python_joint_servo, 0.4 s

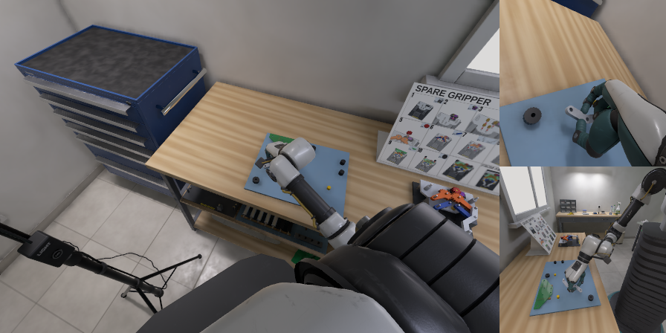R joints -6 25 109 10 -64 24, 430 -368 844, 4 -1 -100, 97 -23 4, 3, tips 18 33 106, 20 58 108, 7 45 62, -10 43 56, -22 42 51. Torso joints 400. Base. Head -31 53. Camera 59 -43 1494, 51 -31 -80, -52 -85 0
arm.servo_j([-0.100, 0.444, 1.895, 0.183, -1.111, 0.414])
arm.gripper.move(0.003)
arm.move_thumb(0.018, 0.033, 0.106)
arm.move_index(0.020, 0.058, 0.108)
arm.move_middle(0.007, 0.045, 0.062)
arm.move_ring(-0.010, 0.043, 0.056)
arm.move_little(-0.022, 0.042, 0.051)
torso.move(0.400)
base.move(0.000, 0.000, 0.000)
head.move(-0.548, 0.922)

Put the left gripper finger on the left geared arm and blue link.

arm.gripper.move(0.000)
arm.move_thumb(0.019, 0.043, 0.102)
arm.move_index(0.021, 0.048, 0.103)
arm.move_ring(-0.011, 0.044, 0.055)
base.move(0.000, 0.000, -0.142)
head.move(-0.547, 0.922)
